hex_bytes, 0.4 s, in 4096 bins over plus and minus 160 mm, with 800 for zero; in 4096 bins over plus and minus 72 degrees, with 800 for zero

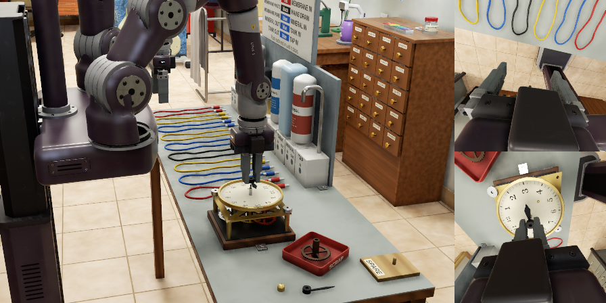R 61 568 1227, 0 100 0, -97 0 -26, 16. L -196 476 1610, 0 100 -1, 29 -1 -96, 94. Base. Camera 711, 0 38 93, 100 -1 0

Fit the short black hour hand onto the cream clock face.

7F680A8887FF8017F3FFF800800800800800800000800800800
